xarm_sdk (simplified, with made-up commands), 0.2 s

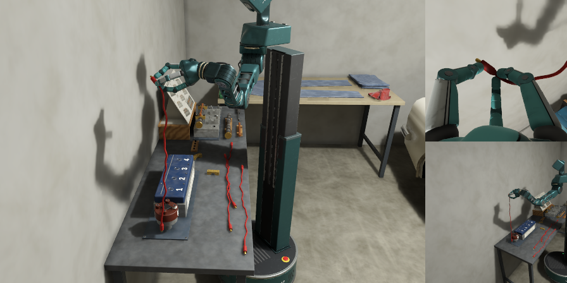R 666 231 688, 85 -41 -33, 18 81 -56, 21, tips 0 -35 152, 9 5 152, -10 5 152. Base. Camera 1113 1411 1069, -44 -78 -44, -87 49 -1
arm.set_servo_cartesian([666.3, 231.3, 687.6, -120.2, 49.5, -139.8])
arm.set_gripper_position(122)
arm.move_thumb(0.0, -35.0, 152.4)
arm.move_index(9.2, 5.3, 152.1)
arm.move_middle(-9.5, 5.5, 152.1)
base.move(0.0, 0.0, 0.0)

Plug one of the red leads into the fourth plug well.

arm.set_servo_cartesian([657.0, 234.1, 691.9, -119.8, 49.8, -139.5])
arm.set_gripper_position(35)
arm.move_thumb(0.0, -35.1, 152.5)
arm.move_index(-4.7, -2.6, 143.7)
arm.move_middle(4.5, -3.5, 143.5)
base.move(-35.0, -1.5, 5.2)
